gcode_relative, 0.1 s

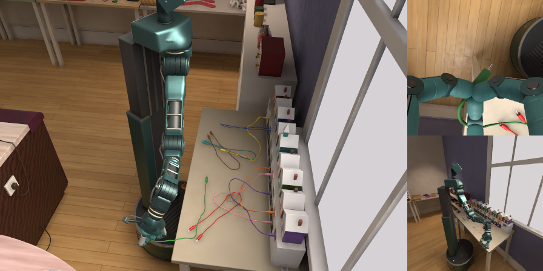R 368 -483 165, -17 -10 -98, -21 98 -6, 1, tips 0 -10 137, 5 3 134, -9 5 137. Base. Camera 939 -867 1309, -47 57 -67, 77 64 2

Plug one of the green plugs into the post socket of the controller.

G91 G1 X-3.5 Y-11.0 Z-0.6 A0.1 B-0.1 C-0.2 S0.0
